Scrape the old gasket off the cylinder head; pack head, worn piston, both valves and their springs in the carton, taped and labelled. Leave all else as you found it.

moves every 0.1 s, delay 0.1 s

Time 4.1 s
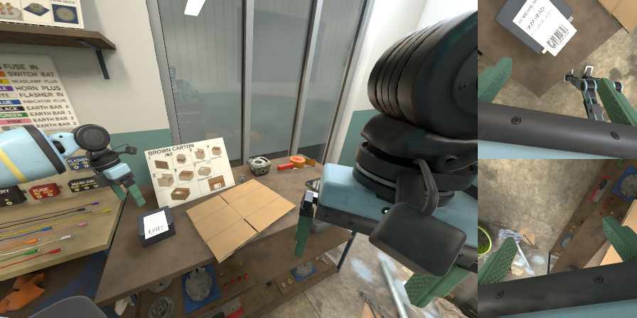C526 R535555281500600500410500544110e599535256 L415590351525597498584477450110e366541284 E526526

L508532510500510494500e505533512
L514531511500512495500e509532515
L520531511500513496500e513530517
L526529512501515496500e517526521
L530525513502516497500e520521522
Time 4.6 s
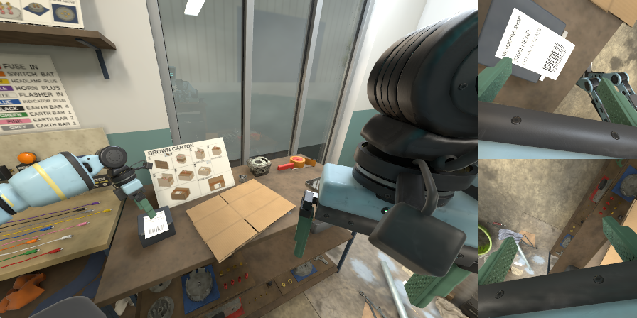C526 R535555281500600500410500544110e599535255 L423606357533594491568470433110e370559291 E526526

L534522513502517498500e524518525
L536518512503518499500e526513526
L537514512504519500500e527509525
L537510513505519502500e529504525
L536506513505519503500e530500524
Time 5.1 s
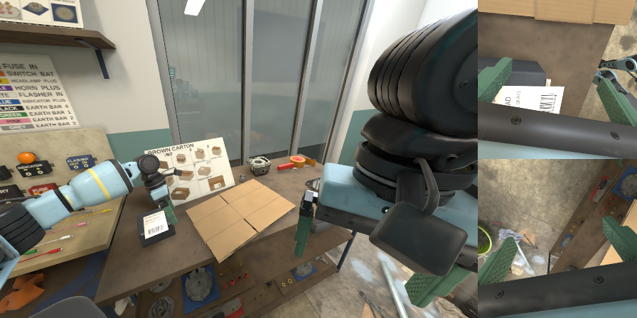C526 R535555281500600500410500544110e599535255 L442616364531594484540472413110e383568304 E526526

L534501513506518503500e529496522
L532498513506517504500e529493520
L529495513506517505500e529490519
L526493513507516506500e527488517
L523490512507514506500e524486514
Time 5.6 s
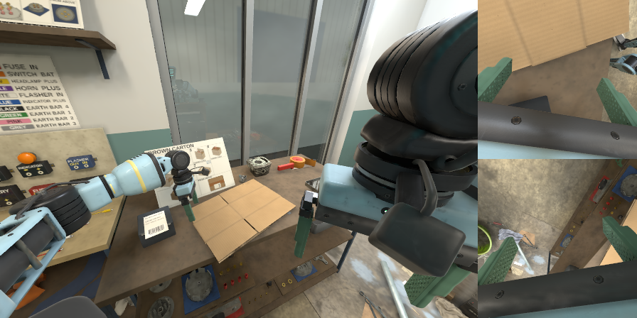C526 R535555281500600500410500544110e599535255 L460615371518597486510485402110e399565316 E526526

L519489511506513506500e522486511
L516489510506512506500e521487510
L514489510506510505500e518487508
L512489509505509505500e514487505
L509490508504507504500e513489505
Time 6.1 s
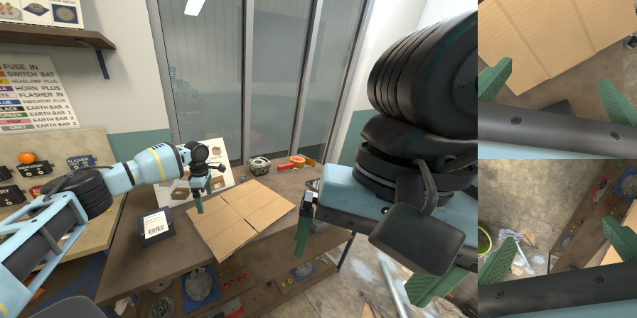C526 R535555281500600500410500544110e599535255 L469609377505600495488496401110e411558322 E526526

L506492506503505503500e509491503
L504493505503504503500
L502497502
hold
hold
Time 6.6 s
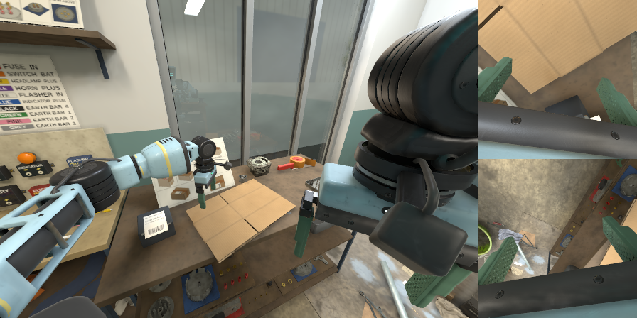C526 R535555281500600500410500544110e599535255 L472606379500600500481500402110e416554324 E526526

R480502496492511510500e502491497
R461502493484522520500e503482492 Le500499500
R455498494480526523500e503488494
R457495497479527522500e498505503 L500501500
R459489499477528520500
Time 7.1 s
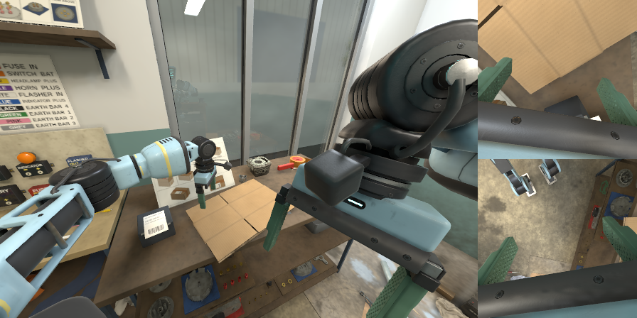C526 R519555278471594482429492570110e599530254 L472606379500600500481500402110e416553324 E526526

R462485501475527519500
R465483505474526518500e496522508
R468480509473526516500
R471478513471525515500
R475477516471524514500
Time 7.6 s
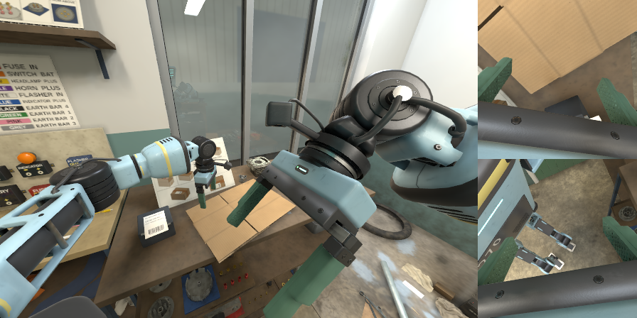C526 R500546281431565468472518594110e597539258 L472606379500600500481500402110e416554324 E526526

R479477520470524513500
R482476525470523513500
R485477529469522513500
R488478532468521513500
R492480535467520512500
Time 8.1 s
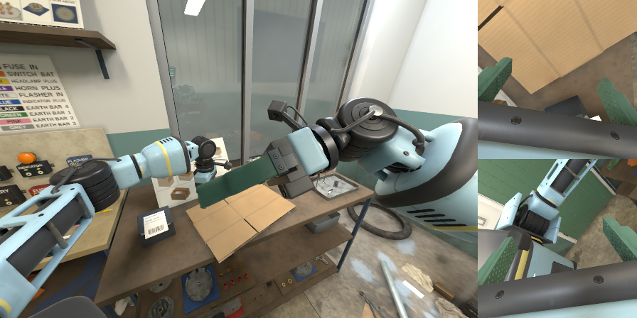C526 R490534294407528477501566575110e595546260 L472606379500600500481500402110e416554324 E526526

R496481538467519512500e500504500
R500483540467519513500e502503499
R504486543467519513500
R508490545467518514500
R511492547467518515500
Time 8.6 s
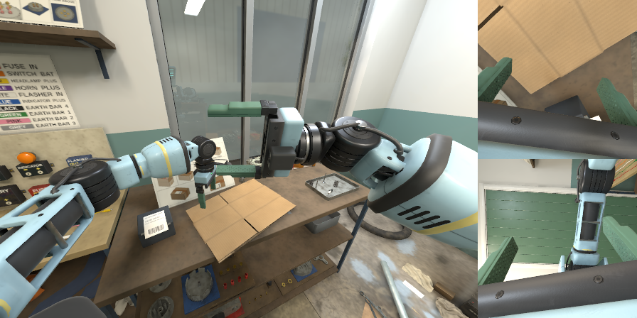C526 R489524316400498504499598520110e595548260 L472606379500600500481500402110e416554324 E526526

R514497547467517515500
R518500547467516515500
R521505547468516516500
R524508547468516517500
R525511545468516518500 L500500500
